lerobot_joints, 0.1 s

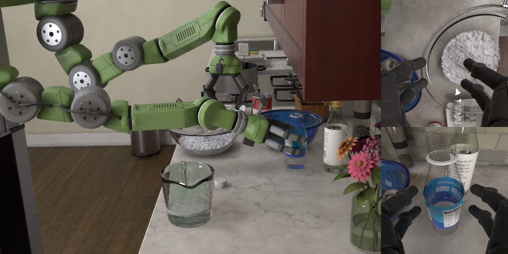R joints -26 42 25 22 5 -24 98, 820 160 86, 84 40 -37, 43 -90 0, 78, tips 18 -47 146, 18 47 146, -18 47 146, -18 -47 147. L joints 4 29 76 10 114 154 112, 609 238 159, 0 0 -100, -100 -4 0, 55, tips 18 36 147, 18 -35 146, -18 -35 147, -18 35 146. Torso joints 710. Camera 1004 -1133 542, -34 89 -30, 94 34 -5
{"right_j1.pos": -26.0, "right_j2.pos": 41.6, "right_j3.pos": 25.3, "right_j4.pos": 22.1, "right_j5.pos": 4.7, "right_j6.pos": -23.8, "right_j7.pos": 97.5, "right_grip.pos": 62, "right_thumb_x.pos": 18.4, "right_thumb_y.pos": -46.8, "right_thumb_z.pos": 146.4, "right_index_x.pos": 18.4, "right_index_y.pos": 46.8, "right_index_z.pos": 146.4, "right_middle_x.pos": -18.4, "right_middle_y.pos": 46.9, "right_middle_z.pos": 146.2, "right_ring_x.pos": -18.4, "right_ring_y.pos": -46.9, "right_ring_z.pos": 146.6, "left_j1.pos": 4.1, "left_j2.pos": 29.2, "left_j3.pos": 76.1, "left_j4.pos": 10.3, "left_j5.pos": 114.2, "left_j6.pos": 154.3, "left_j7.pos": 112.3, "left_grip.pos": 43, "left_thumb_x.pos": 18.5, "left_thumb_y.pos": 35.5, "left_thumb_z.pos": 146.7, "left_index_x.pos": 18.4, "left_index_y.pos": -35.3, "left_index_z.pos": 146.3, "left_middle_x.pos": -18.4, "left_middle_y.pos": -35.2, "left_middle_z.pos": 146.5, "left_ring_x.pos": -18.4, "left_ring_y.pos": 35.1, "left_ring_z.pos": 146.4, "t1.pos": 710.3}

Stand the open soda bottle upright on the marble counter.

{"right_j1.pos": -26.0, "right_j2.pos": 32.1, "right_j3.pos": 34.8, "right_j4.pos": 27.0, "right_j5.pos": 6.4, "right_j6.pos": -29.4, "right_j7.pos": 98.8, "right_grip.pos": 68, "right_thumb_x.pos": 18.4, "right_thumb_y.pos": -50.6, "right_thumb_z.pos": 146.3, "right_index_x.pos": 18.4, "right_index_y.pos": 50.7, "right_index_z.pos": 146.4, "right_middle_x.pos": -18.4, "right_middle_y.pos": 50.9, "right_middle_z.pos": 146.1, "right_ring_x.pos": -18.4, "right_ring_y.pos": -51.0, "right_ring_z.pos": 146.5, "left_j1.pos": 4.1, "left_j2.pos": 29.1, "left_j3.pos": 76.3, "left_j4.pos": 10.2, "left_j5.pos": 114.1, "left_j6.pos": 154.3, "left_j7.pos": 112.3, "left_grip.pos": 44, "left_thumb_x.pos": 18.5, "left_thumb_y.pos": 35.8, "left_thumb_z.pos": 146.7, "left_index_x.pos": 18.4, "left_index_y.pos": -35.6, "left_index_z.pos": 146.4, "left_middle_x.pos": -18.4, "left_middle_y.pos": -35.9, "left_middle_z.pos": 146.3, "left_ring_x.pos": -18.4, "left_ring_y.pos": 35.3, "left_ring_z.pos": 146.3, "t1.pos": 710.3}
